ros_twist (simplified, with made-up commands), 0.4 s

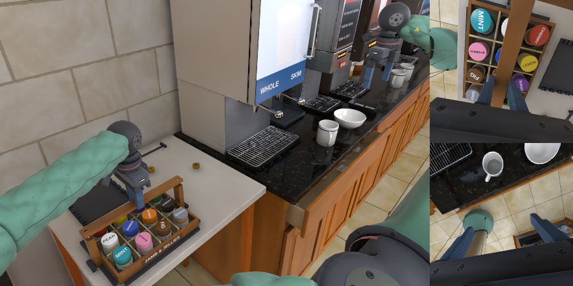R 508 -539 329, 0 0 -100, 0 -100 0, 110. L 656 328 130, 0 0 -100, 99 16 0, 27. Base. Camera 6 503 717, 70 -48 -53, -58 -82 -2

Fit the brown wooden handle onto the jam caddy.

right_twist: {linear: {x: 0.000, y: 0.000, z: 0.000}, angular: {x: 0.00, y: 0.00, z: 0.00}}
right_gripper: {position: 0.110}
left_twist: {linear: {x: 0.001, y: 0.000, z: -0.026}, angular: {x: 0.00, y: 0.00, z: 0.00}}
left_gripper: {position: 0.000}
cmd_vel: {linear: {x: 0.000, y: 0.000}, angular: {z: 0.000}}
